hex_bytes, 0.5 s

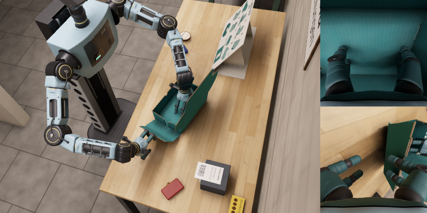R -178 1260 607, 39 74 54, 44 -67 60, 47, tips 19 -32 115, 19 32 116, -19 32 116, -19 -32 115. L 2 1304 843, 0 100 0, 58 0 81, 112, tips 18 66 131, 19 -66 132, -19 -66 132, -19 65 131. Base. Camera 2119, -9 84 54, 99 10 0

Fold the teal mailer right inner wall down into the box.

803C2095985280D80593F80080080080080080080080080080080080080080080080080080000080D7FF7F780080C7F8800800800800800800800800800
